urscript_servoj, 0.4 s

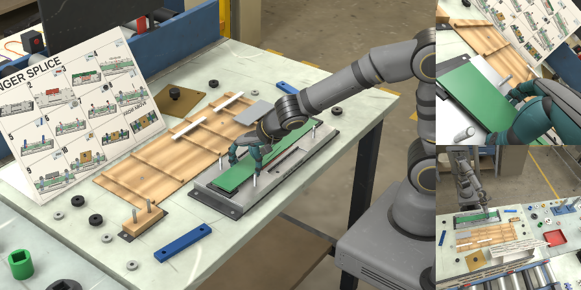R joints -26 2 2 125 -38 23 59, 441 167 37, 0 5 -100, 100 1 0, 54, tips 13 6 104, 20 73 106, 6 73 105. Torso joints 427. Base. Camera -285 1113 953, 53 -62 -58, -77 -64 -2
servoj([-0.4470, 0.0294, 0.0344, 2.1857, -0.6649, 0.3972, 1.0348])
rq_move(84)
set_thumb([0.013, 0.006, 0.104])
set_index([0.020, 0.073, 0.106])
set_middle([0.006, 0.073, 0.105])
set_torso([0.427])
set_base([0.000, 0.000, 0.0000])

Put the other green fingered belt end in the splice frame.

servoj([-0.4458, 0.0297, 0.0337, 2.1859, -0.6618, 0.3960, 1.0307])
rq_move(65)
set_thumb([0.013, 0.004, 0.104])
set_index([0.020, 0.075, 0.106])
set_middle([0.006, 0.078, 0.105])
